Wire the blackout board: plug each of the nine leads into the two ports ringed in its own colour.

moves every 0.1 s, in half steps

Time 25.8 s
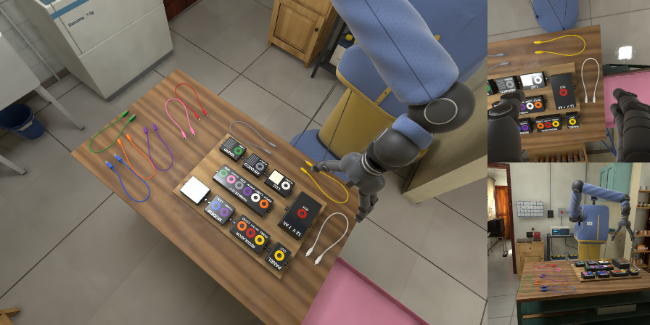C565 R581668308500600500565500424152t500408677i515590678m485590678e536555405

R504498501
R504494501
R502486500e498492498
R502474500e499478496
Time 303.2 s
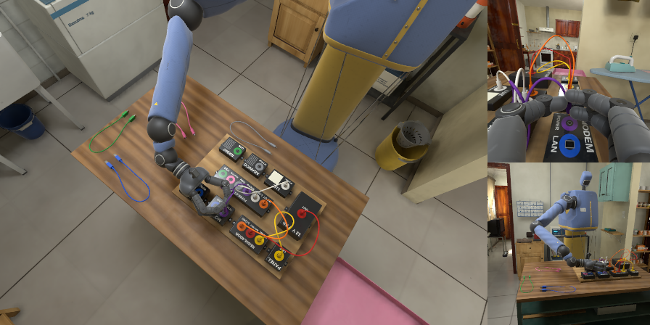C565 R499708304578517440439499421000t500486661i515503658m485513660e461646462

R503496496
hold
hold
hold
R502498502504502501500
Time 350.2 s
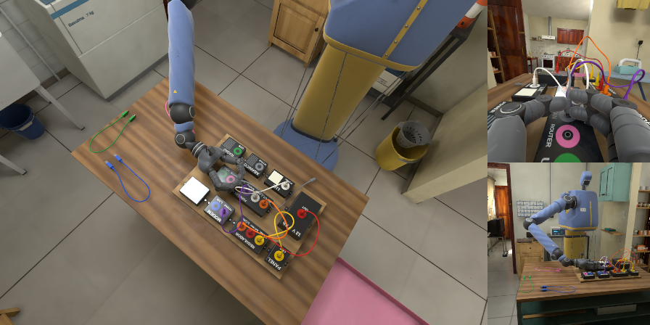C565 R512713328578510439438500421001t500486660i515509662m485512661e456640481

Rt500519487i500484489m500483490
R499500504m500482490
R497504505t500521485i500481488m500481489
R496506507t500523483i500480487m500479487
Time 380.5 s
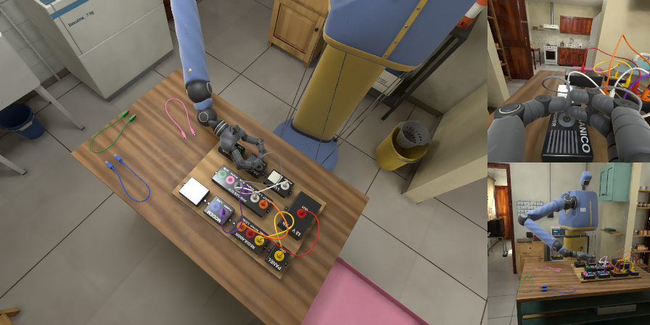C565 R530710348577520440439500421002t500486659i515510660m485511661e453631497

R502508500
R504508499
R507508497
R507506497
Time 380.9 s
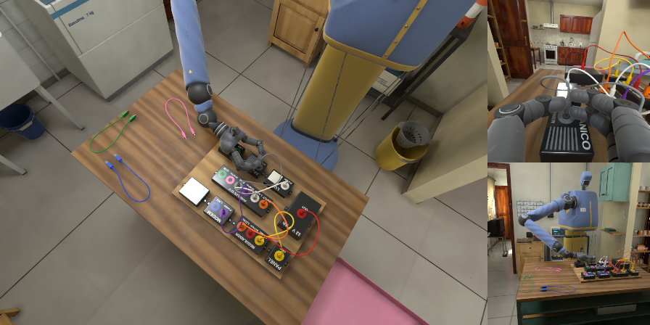C565 R531713347577520440439500421002t500486659i515510660m485511661e454632496

R506506499
R504506501
R502510502
R502496500
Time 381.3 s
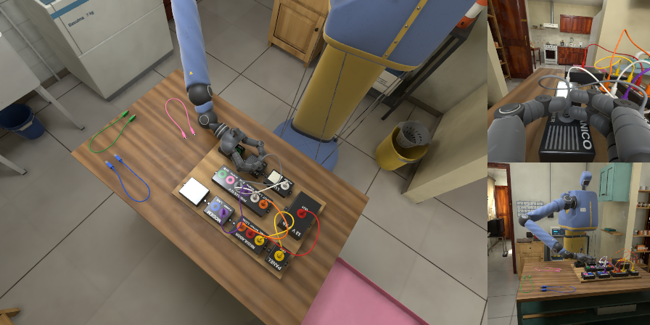C565 R531714347577520440439500421002t500486659i515510660m485511661e454633495

hold
hold
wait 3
Rt500522485i500483489m500480487
R504496501t500522484i500482489m500479487
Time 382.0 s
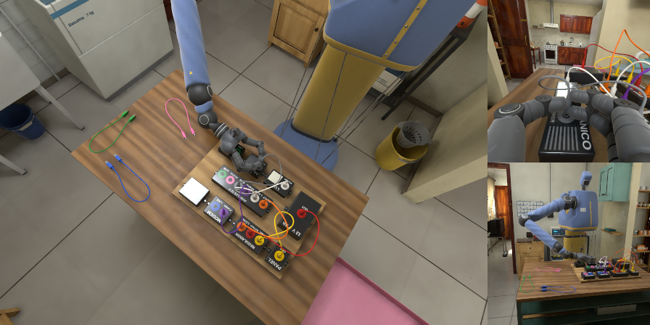C565 R531713347577521440439500421002t500486659i515510660m485511661e454633495

R504494503t500523484
R503494505498500498500
R501498504
R502502502
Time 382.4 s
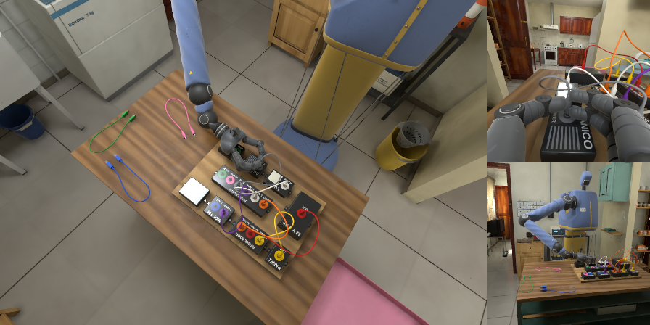C565 R531713348578519440439500421002t500486659i515510660m485511661e454633496

R504504501
R504508501
R504510501
R504512503
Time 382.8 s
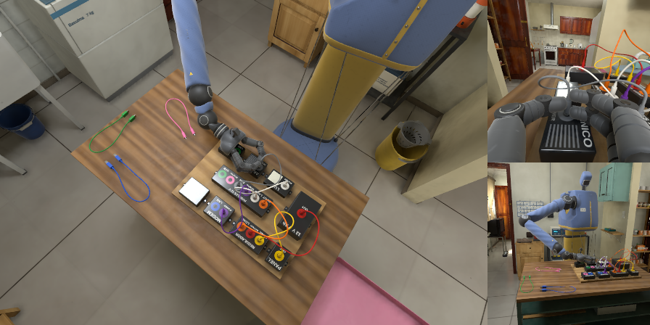C565 R531714348578519440439500421002t500486659i515510660m485511661e454634495

R504512503
R502498500500500500500
R504496501
hold
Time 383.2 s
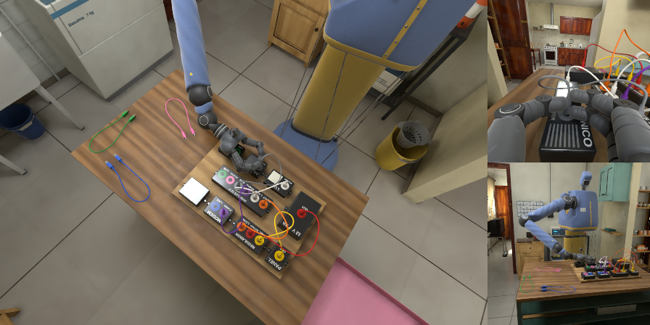C565 R531714347578519440439500421002t500486659i515510660m485511661e454634495

hold
hold
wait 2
R506498501
R506500501
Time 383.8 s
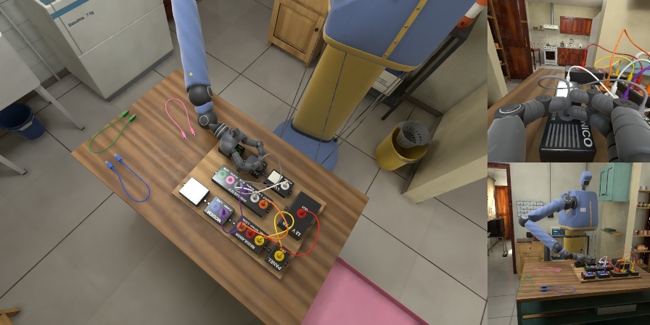C565 R531714348578519440439500421002t500486659i515510660m485512661e454634496

R506504501
R506508501
R506514501
R506518501
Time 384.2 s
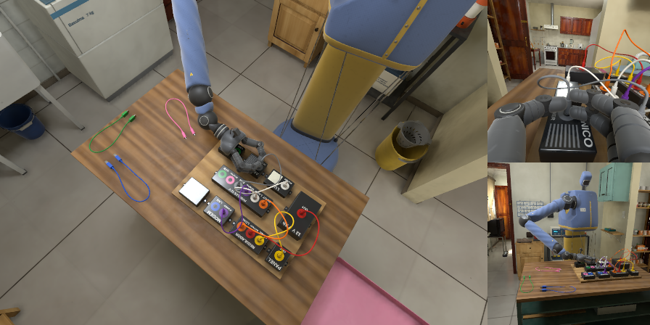C565 R531714347578519440439499421002t500486659i515509660m485511661e454634495

R504522501
R502524502
R501526504
R501532504
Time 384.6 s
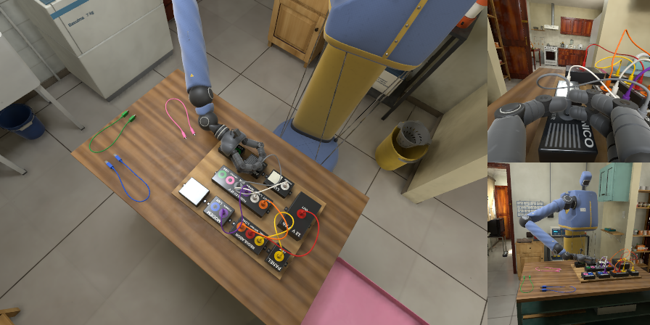C565 R531715347578518440439498421001t500486659i515509660m485511661e455635494

R501536504
R502498500500500500500
hold
hold
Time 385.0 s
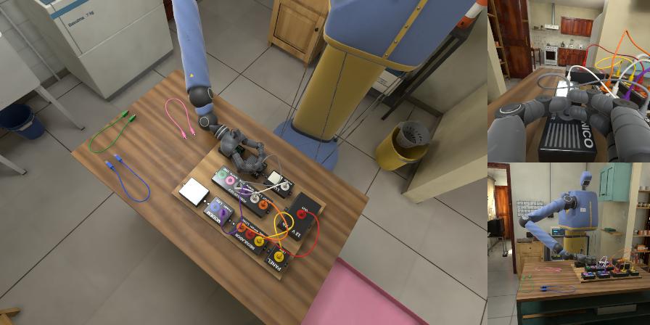C565 R531715347578518440439497421001t500486659i515509660m485511661e455636495

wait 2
R502500500
Rt500523483i500482488m500478486
Rt500518487i500487491m500483489
Rt500506494i500498496m500495494
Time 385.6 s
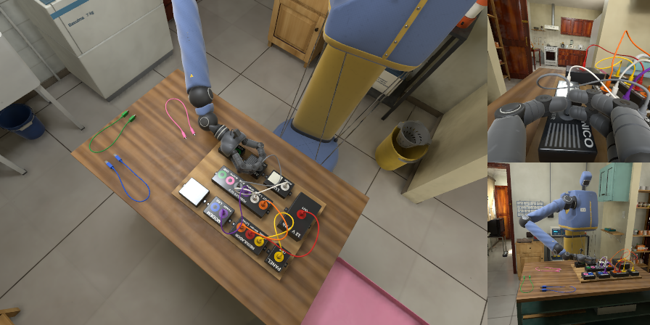C565 R531715347578518440439498421001t500486659i515509660m485511662e455636495

Rt500495499i500509500m500506498
Rt500492500i500511501m500509499
Rt500492501i500511502m500509500
Ri500506501m500508501
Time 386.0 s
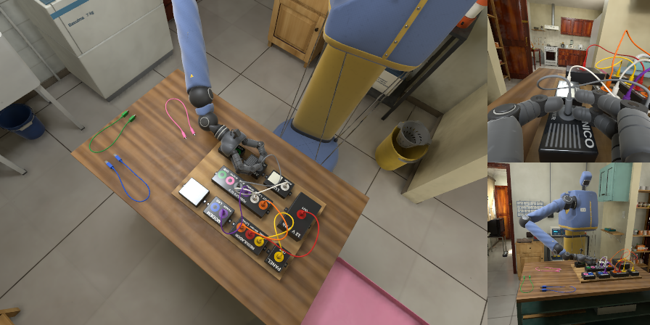C565 R532715347578518440439498421017t500479659i515520660m485518659e455636495

Rt500499500i500501500m500506501
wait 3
R502500500
R502500498m500501501
R505496497
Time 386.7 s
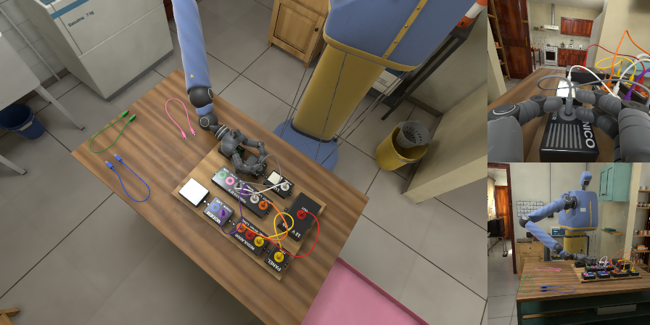C565 R532715347578518440439498421019t500479659i515520660m485522660e455636495

R507494495m500500501
R507492495
R504490499m500499501
R504490501m500498500
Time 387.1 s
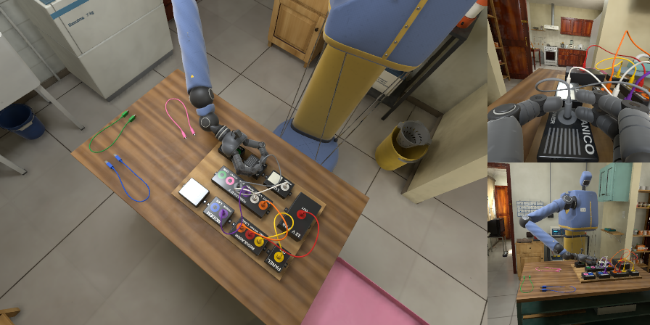C565 R532714346578518440439498421020t500479659i515520660m485522660e455636494

hold
hold
hold
Rt500505500i500495500m500494500
hold
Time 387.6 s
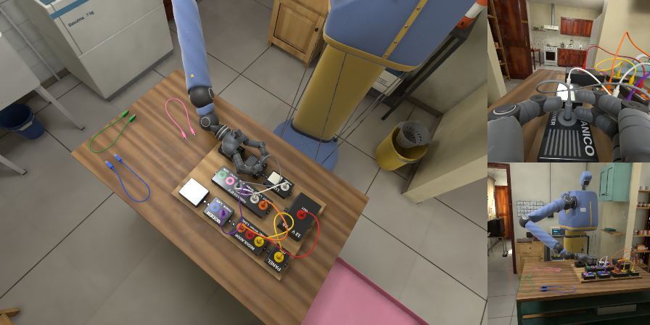C565 R533714346578518440439498421018t500479659i515520660m485520661e455635494

Ri500495500m500494500
Rt500503500i500495500m500494499
Rt500498500i500495500m500499499
Ri500495500
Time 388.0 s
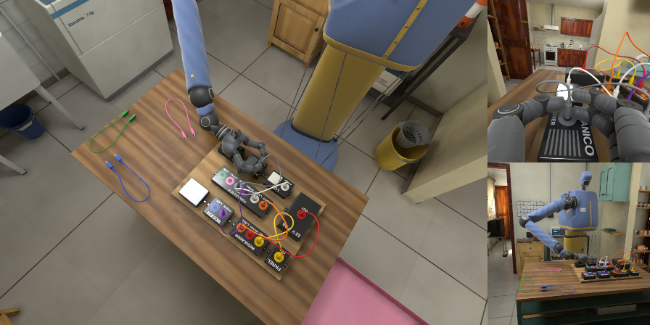C565 R533714346578518440439498421008t500483659i515513660m485514661e455635494

Ri500495500
Ri500495500
Ri500495500
Rt500503499i500498499m500498499
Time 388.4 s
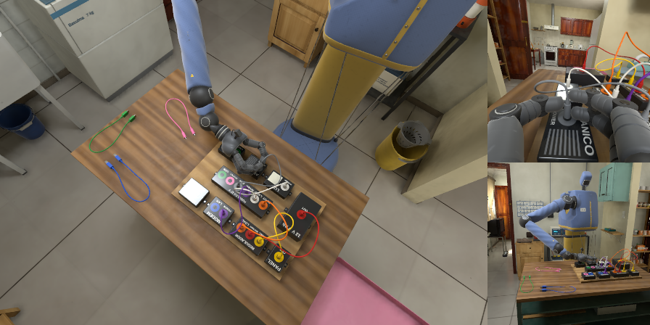C565 R532714346578518440439498421008t500481659i515508661m485514660e455635494

Rt500509496i500495496m500494497
Rt500511494i500493495m500492496
Rt500511494i500492495m500492496
Rt500512494i500490495m500491496
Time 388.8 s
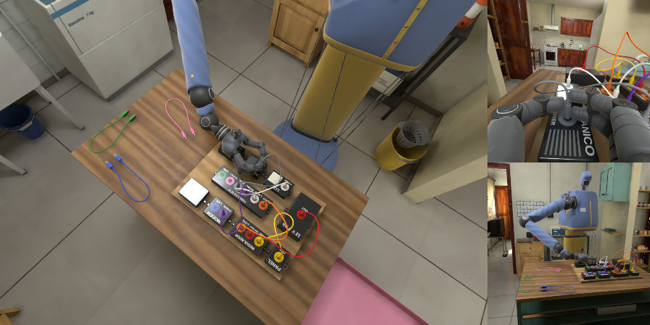C565 R533714346578518440439498421004t500484658i515508659m485513659e455636494

Rt500513493i500490494m500490495
hold
Ri500489494
hold
R502498502
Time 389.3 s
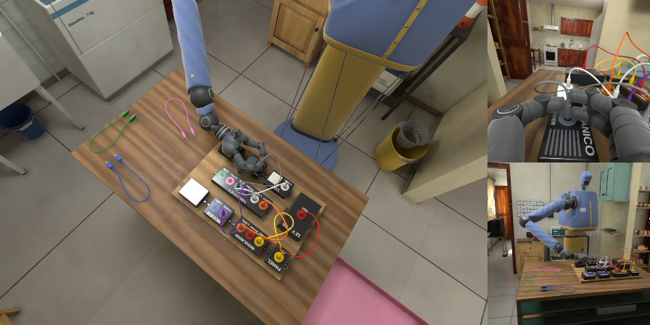C565 R533714346578518440439498421003t500484658i515507659m485513659e455635494

R500498502
R500498502
R499498504
Rt500515491i500488493m500488494
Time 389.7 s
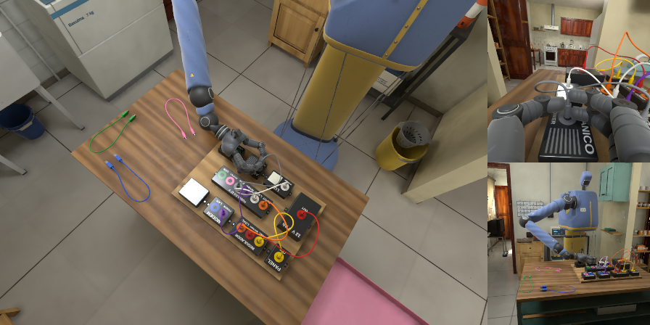C565 R532714346578518440439498421003t500484658i515507659m485513659e455635495

Rt500517490i500486492m500486493
Rt500518489i500485491m500485492
hold
Rt500518489
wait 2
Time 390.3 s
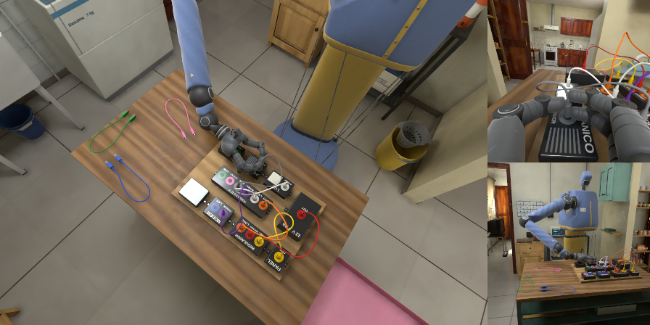C565 R532714346578518440439498421002t500485658i515507659m485512659e455635495

R500498502
hold
R499498504
hold
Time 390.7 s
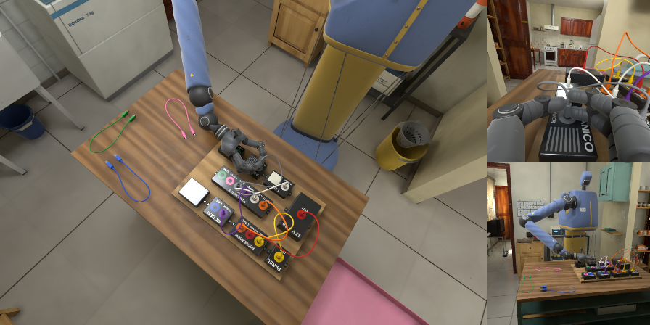C565 R532714346578518440439498421002t500485658i515507659m485512660e454635495

hold
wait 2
R500500502502500498500
R500504502
R502508502502500498500
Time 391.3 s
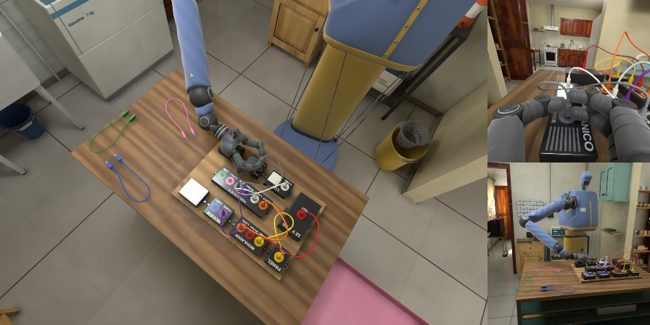C565 R532714346578518440439499421002t500485658i515507659m485512660e455635495

R502514502
R501518504
R501520504
R499524504
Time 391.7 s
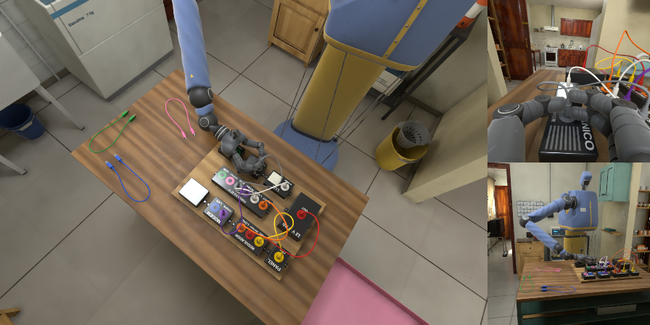C565 R532714346578518440439499421002t500485658i515508659m485512659e455636494

R499528504
R501532504
R501536506
R502498500500500500500
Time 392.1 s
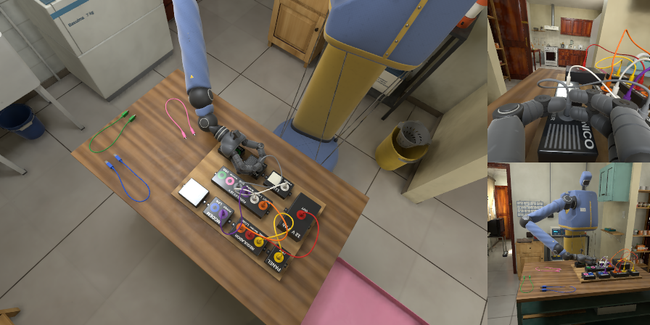C565 R531715346578518440439499421003t500485658i515509660m485512659e455637494

R502498500
hold
hold
hold
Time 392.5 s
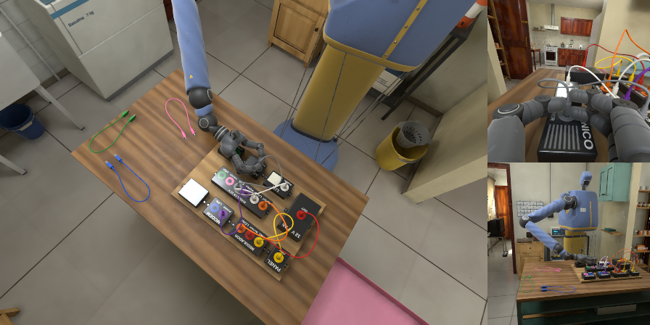C565 R531715346578518440439499421003t500485658i515509660m485511659e455636494

hold
R504496501500500500500
hold
hold
hold
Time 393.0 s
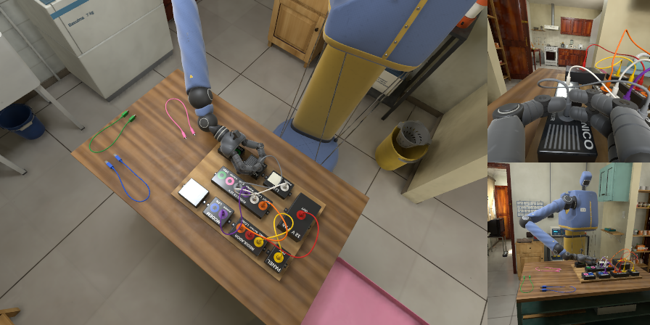C565 R531715346578518440439499421003t500485658i515509661m485511659e455636494

Rt500518489i500483490m500485492
R502498502t500515491i500487492m500489494
R502500502t500504496i500499496m500499497
Rt500494500i500511499m500509500
Rt500491501i500513500m500511501
Rt500490502i500513500m500511502
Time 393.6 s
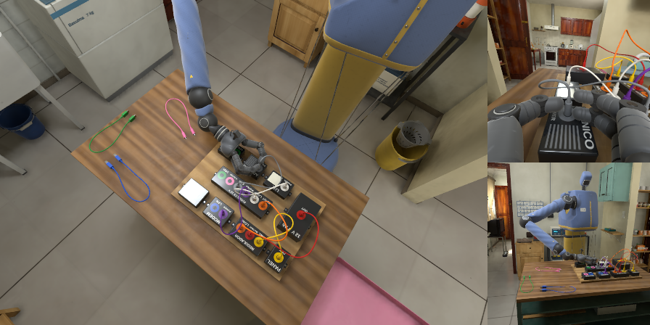C565 R531715346578518440439499421017t500479658i515519660m485519659e455636495

Rt500494501i500507501m500509502
Rt500499500i500502500m500507501
hold
hold
hold
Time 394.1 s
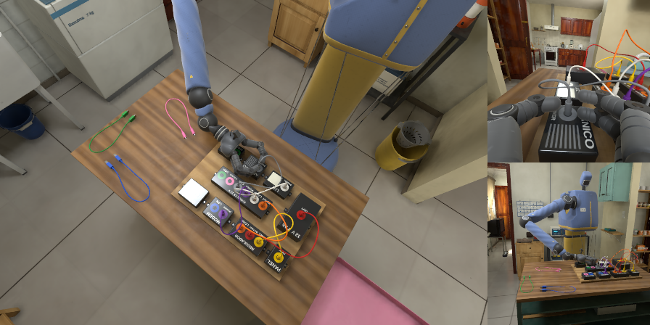C565 R531715346578518440439499421026t500476659i515523660m485525660e455636495

Rm500501501
R499500504m500500501
R490500510
R478498520m500499500
R465490530m500498500
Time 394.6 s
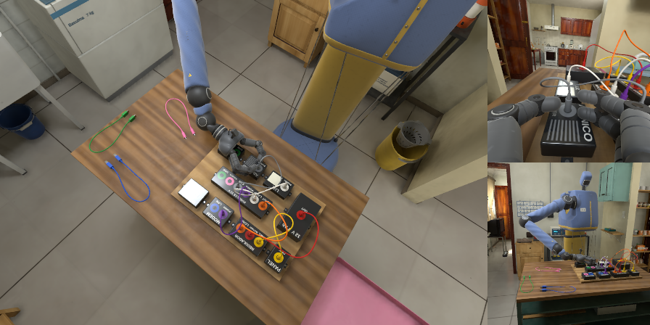C565 R529715348578518440439498421026t500476659i515523660m485526661e455635496

R461474533500500500500
R468444528499498504500m500498499
R478412518496494509500m500498499
R476404507499492514500
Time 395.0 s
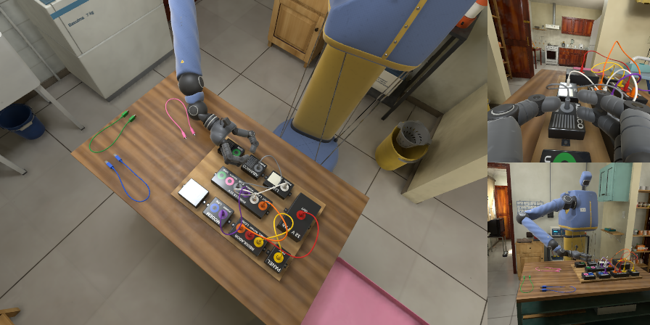C565 R521705353578520441440496420025t500476659i515523660m485523660e453626504

R459412500503492517500
R429442498509498518500e488444508
R396470499512504519500e490448508
R378488500514508519500
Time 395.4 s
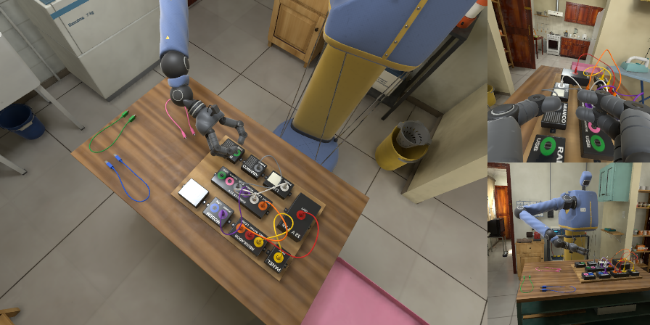C565 R507693353575533443442492419024t500476659i515523660m485523660e450614507

R365494499516510520500
R362496498518512520500
R360496498519514518500
R362496496519514516500
